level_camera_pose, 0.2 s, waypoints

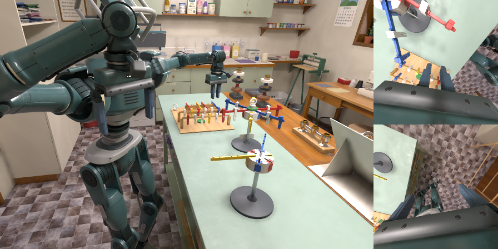R -129 221 472, 0 100 1, -69 0 -72, 110. L 165 396 1185, 0 100 -1, -88 0 -47, 22. Base. Camera 1511, 1 44 90, 100 -3 0
R468555368500600501431500428110 L541599546500600499412500453022 B500500500

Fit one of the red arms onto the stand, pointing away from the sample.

L538603562500600500410500457022
